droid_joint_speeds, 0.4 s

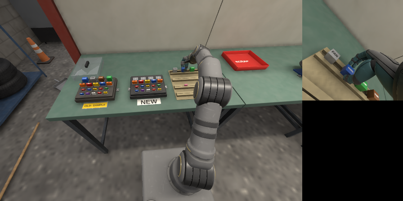R joints 14 34 -4 70 23 36 -30, 648 -125 39, 10 -1 -99, 99 1 10, 32, tips 13 17 104, 20 61 106, 6 62 105. Torso joints 403. Base. Camera 15 152 505, 62 -5 -78, -8 -100 0

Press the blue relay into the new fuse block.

[0.00, 0.00, 0.00, 0.00, 0.00, 0.00, 0.00, 0.71, -0.001, 0.009, 0.002, 0.000, -0.017, -0.001, 0.000, -0.012, 0.001, 0.000, 0.000, 0.000, 0.000]
